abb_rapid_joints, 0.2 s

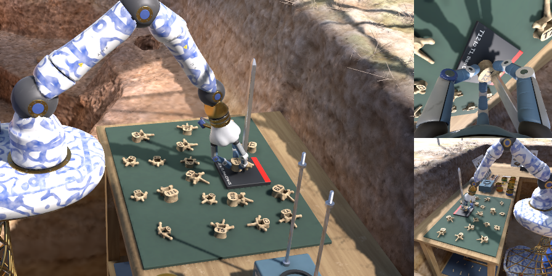R joints -6 45 0 103 -8 13 13, 608 45 57, 33 0 -94, 94 0 33, 33, tips 0 -15 146, 26 14 146, -25 15 146. Torso joints 575. Base. Camera 47 -1475 1110, 25 82 -52, 96 -26 6
MoveAbsJ [-5.5,44.8,0.1,102.9,-8.0,13.1,12.8], vmax, fine, tool0;
g_MoveTo 33.3;
Set_thumb [0.0,-15.4,146.3];
Set_index [25.7,14.2,146.2];
Set_middle [-25.2,14.6,146.2];
Set_torso [574.8];
Set_base [0.0,0.0,0.0];

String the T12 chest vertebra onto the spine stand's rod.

MoveAbsJ [-5.8,46.5,-0.3,102.5,-8.0,11.6,12.9], vmax, fine, tool0;
g_MoveTo 17.8;
Set_thumb [0.0,-11.2,144.9];
Set_index [6.6,10.1,139.3];
Set_middle [-6.3,11.2,139.3];
Set_base [-0.1,-0.1,0.0];
